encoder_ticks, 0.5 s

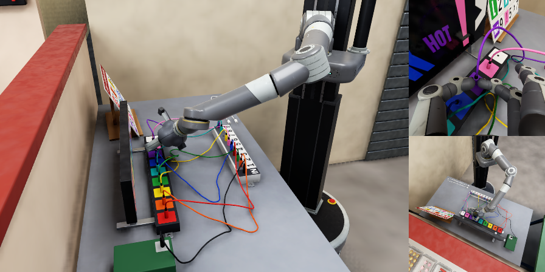R joints -19 94 -65 77 20 43 159, 630 -396 881, -11 -76 -64, -99 15 -1, 4, tips 0 -16 159, 30 91 178, 0 11 161, -30 91 177. Torso joints 878. Base. Camera 1479 369 1535, -74 -47 -48, -53 85 -1
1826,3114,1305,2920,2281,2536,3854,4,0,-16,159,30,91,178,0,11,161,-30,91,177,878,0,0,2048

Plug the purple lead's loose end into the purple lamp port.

1855,3103,1333,2918,2313,2498,3844,0,0,-6,152,30,94,177,0,-5,151,-30,93,177,878,0,0,2048
